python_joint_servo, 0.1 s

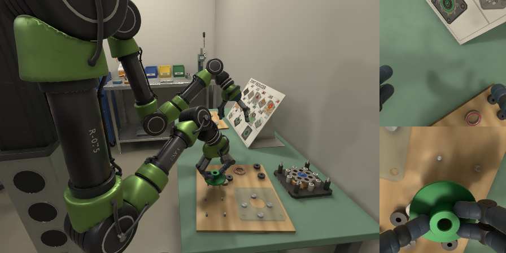R joints -47 -10 123 -24 -80 -144, 356 13 68, 0 0 -100, -99 -16 0, 22, tips 0 -20 129, 12 19 131, -12 20 130. L joints 17 5 123 37 -97 127, 515 280 172, 18 3 -98, 65 -75 10, 111, tips 0 65 146, 12 -64 147, -12 -64 147. Torso joints 691. Base. Camera 191 -540 515, 13 90 -41, 99 -16 -3
right.servo_j([-0.828, -0.178, 2.139, -0.419, -1.390, -2.520])
right.gripper.move(0.022)
right.move_thumb(0.000, -0.020, 0.129)
right.move_index(0.012, 0.019, 0.131)
right.move_middle(-0.012, 0.020, 0.130)
left.servo_j([0.297, 0.092, 2.147, 0.654, -1.689, 2.211])
left.gripper.move(0.111)
left.move_thumb(0.000, 0.065, 0.146)
left.move_index(0.012, -0.064, 0.147)
left.move_middle(-0.012, -0.064, 0.147)
torso.move(0.691)
base.move(0.000, 0.000, 0.000)

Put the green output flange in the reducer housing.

right.servo_j([-0.707, -0.048, 2.068, -0.385, -1.437, -2.580])
right.gripper.move(0.007)
right.move_thumb(0.000, -0.014, 0.126)
right.move_index(0.012, 0.013, 0.128)
right.move_middle(-0.012, 0.015, 0.129)
left.servo_j([0.297, 0.093, 2.145, 0.654, -1.688, 2.210])
left.gripper.move(0.112)
left.move_index(0.012, -0.065, 0.147)
